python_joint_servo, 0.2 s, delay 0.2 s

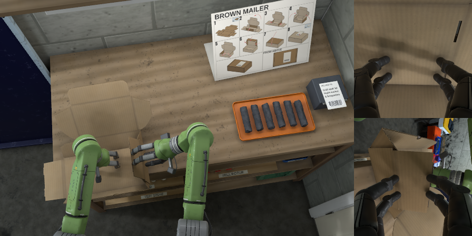R joints 14 1 65 37 109 -140 -36, 542 -109 945, -1 81 -59, -4 59 80, 50, tips 18 -33 147, 18 33 147, -18 33 147, -18 -33 147. L joints -17 14 39 55 47 -131 -25, 573 49 838, 7 -1 -100, -2 100 -1, 85, tips 18 51 147, 18 -51 147, -18 -50 147, -18 50 147. Torso joints 680. Base. Camera 180 -190 2204, 37 -5 -93, -15 -99 -1
right.servo_j([0.239, 0.023, 1.127, 0.641, 1.906, -2.438, -0.634])
right.gripper.move(0.050)
right.move_thumb(0.018, -0.033, 0.147)
right.move_index(0.018, 0.033, 0.147)
right.move_middle(-0.018, 0.033, 0.147)
right.move_ring(-0.018, -0.033, 0.147)
left.servo_j([-0.295, 0.249, 0.674, 0.954, 0.819, -2.281, -0.430])
left.gripper.move(0.085)
left.move_thumb(0.018, 0.051, 0.147)
left.move_index(0.018, -0.051, 0.147)
left.move_middle(-0.018, -0.050, 0.147)
left.move_ring(-0.018, 0.050, 0.147)
torso.move(0.680)
base.move(0.000, 0.000, 0.000)

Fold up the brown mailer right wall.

right.servo_j([0.268, -0.101, 1.330, 0.811, 1.876, -2.493, -0.609])
left.servo_j([-0.300, 0.242, 0.640, 0.969, 0.775, -2.231, -0.462])
left.gripper.move(0.071)
left.move_thumb(0.018, 0.046, 0.147)
left.move_index(0.018, -0.048, 0.148)
torso.move(0.679)
